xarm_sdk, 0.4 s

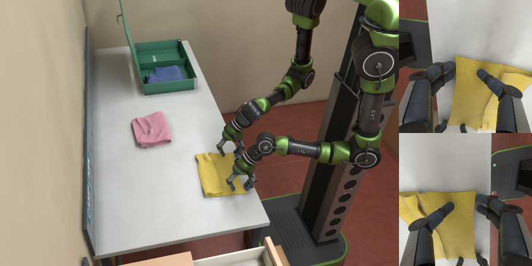R 387 -94 823, 5 0 -100, -100 7 -5, 40, tips 0 -29 145, 12 28 147, -12 28 147. L 405 107 823, 4 -1 -100, 100 1 4, 40, tips 0 30 146, 12 -28 147, -12 -28 147. Base. Camera 814 1033 1953, -19 -74 -65, -97 24 1
right.set_servo_cartesian([387.1, -93.6, 823.3, -177.2, 0.2, -94.0])
right.set_gripper_position(272)
right.move_thumb(0.0, -29.4, 145.4)
right.move_index(11.5, 28.1, 146.8)
right.move_middle(-11.5, 28.0, 146.9)
left.set_servo_cartesian([405.0, 106.5, 823.3, 177.5, 0.4, 90.5])
left.set_gripper_position(272)
left.move_thumb(0.0, 29.6, 145.6)
left.move_index(11.5, -27.9, 147.1)
left.move_middle(-11.5, -28.0, 147.0)
base.move(0.0, 0.0, 0.0)

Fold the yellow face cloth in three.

right.set_servo_cartesian([386.7, -93.3, 818.6, -177.7, 0.3, -94.0])
right.move_thumb(0.0, -28.7, 145.4)
right.move_index(11.5, 27.6, 146.8)
right.move_middle(-11.5, 27.6, 146.9)
left.set_servo_cartesian([404.5, 106.6, 817.4, 178.0, 0.3, 90.5])
left.set_gripper_position(274)
left.move_thumb(0.0, 29.7, 145.6)
left.move_index(11.5, -27.5, 147.0)
left.move_middle(-11.5, -27.5, 146.9)
base.move(0.0, -0.2, 0.0)
